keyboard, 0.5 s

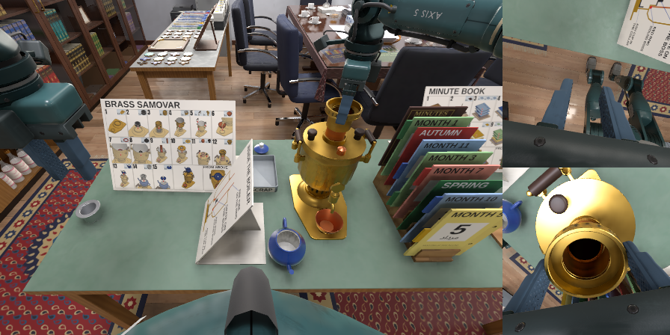R 222 286 489, 1 100 0, 37 0 93, 83. L -257 233 231, 0 100 1, 100 0 0, 32. Base. Head 0 45. Camera 610, 0 70 71, 100 0 0

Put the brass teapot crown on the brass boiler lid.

R> f22 x10
